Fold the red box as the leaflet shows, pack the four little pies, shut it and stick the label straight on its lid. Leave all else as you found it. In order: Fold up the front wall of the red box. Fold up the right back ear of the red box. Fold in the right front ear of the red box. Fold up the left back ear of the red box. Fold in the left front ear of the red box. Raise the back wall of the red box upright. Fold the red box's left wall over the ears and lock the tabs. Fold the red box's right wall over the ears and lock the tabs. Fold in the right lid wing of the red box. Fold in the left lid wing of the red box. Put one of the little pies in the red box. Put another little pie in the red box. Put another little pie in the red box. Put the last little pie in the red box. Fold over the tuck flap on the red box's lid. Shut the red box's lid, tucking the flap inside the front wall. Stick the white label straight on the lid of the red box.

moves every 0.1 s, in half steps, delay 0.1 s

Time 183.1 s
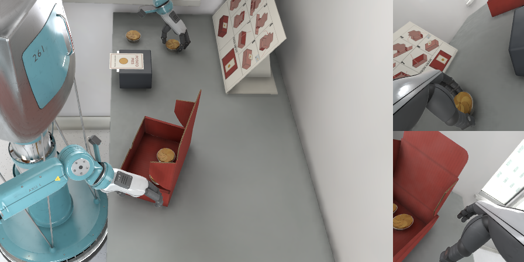C552 R491759398521597513596483476084t515497625i521597625m504596625e396717358 L511788576500600500412500548052t515495625i521429626m504428626e426714580

Lt500499499i500502499m500502499
Lt501494500i500502499
hold
L499478496500502500500t500493500i500504499m500503500
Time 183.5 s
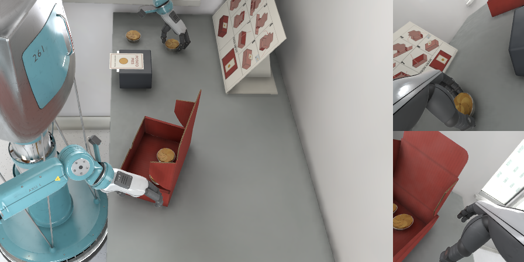C552 R491759398521597513596483476084t515497625i521597625m504596625e396717358 L511788576500600500412500548051t515496624i521431625m504429625e426714580

L499438487500504500500t500495500
L496422466500512500500t500495500i500505499
L492436440500526500500
L490458423500536500500
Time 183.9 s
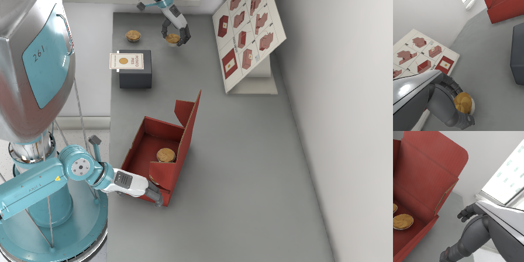C552 R491759398521597513596483476084t515497625i521597625m504596625e396717358 L510777571500600500415500553048t515494625i521432625m504431625e423708585

L490472415500540500500
L489478413500540500500
L487482412498538501500
L487484412498538501500t500494500i499504500m500503500e525510490
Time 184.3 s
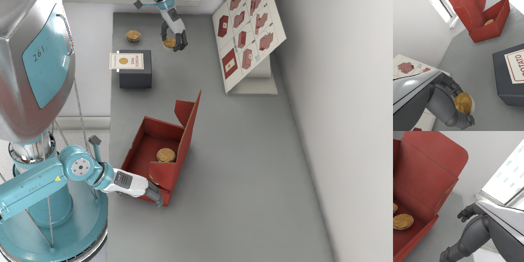C552 R491759398520597513596483476084t515497625i521597625m504596625e396717358 L508771553500600501433499575047t515494624i522433625m504431625e426707586

L489486411500540500500
L489488411500540500500
L487490410498538501500
L487490410498538501500
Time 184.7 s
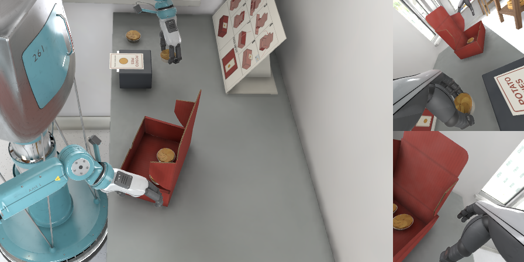C552 R491759398520597513596483476084t515497625i521597625m504596625e396717358 L505768535500600501457499590045t515493624i521433626m504432626e433710582

L487490412500538500500
L489490413500540500500
L487490410498540501500
L488490408498536501500
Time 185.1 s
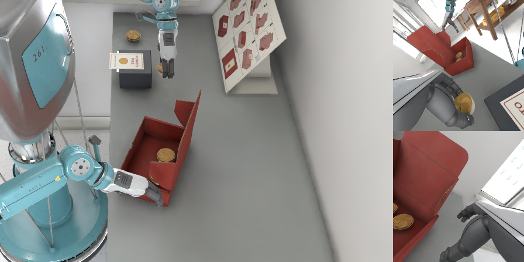C552 R491759398520597513596483476084t515497625i521597625m504596625e396717358 L503766519500600501480499598044t515493624i521434626m504433625e440713578

L487492404500528500500t500492500i500506499m500504499
L488492400500518500500
L485494395
L485496393e522534429
